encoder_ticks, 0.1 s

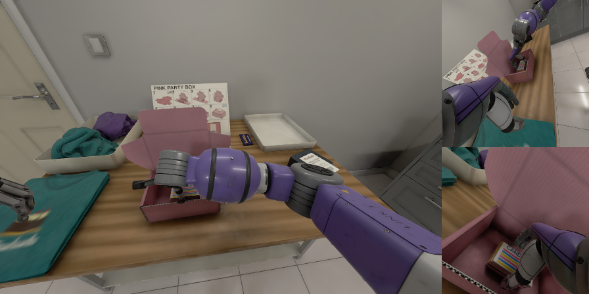R joints 97 11 -79 99 31 -92 77, 529 75 50, 0 0 -100, 100 4 0, 74, tips 15 2 125, 21 89 126, 4 93 125, -13 89 122. L joints 86 101 -54 108 125 -64 -52, 395 395 171, 0 0 -100, -59 81 0, 30, tips 15 -24 125, 21 -70 125, 4 -69 126, -12 -70 122. Torso joints 368. Base. Camera 191 -11 463, 80 -11 -59, -13 -99 0
3151,2174,1152,3170,2400,999,2929,74,15,2,125,21,89,126,4,93,125,-13,89,122,3027,3202,1430,3278,3466,1319,1460,30,15,-24,125,21,-70,125,4,-69,126,-12,-70,122,368,0,0,2048

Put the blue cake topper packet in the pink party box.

3152,2175,1153,3169,2401,999,2928,73,15,3,125,21,91,126,4,91,125,-12,91,122,3027,3201,1430,3278,3466,1319,1460,30,15,-24,124,20,-69,125,4,-69,126,-12,-69,122,368,0,0,2048
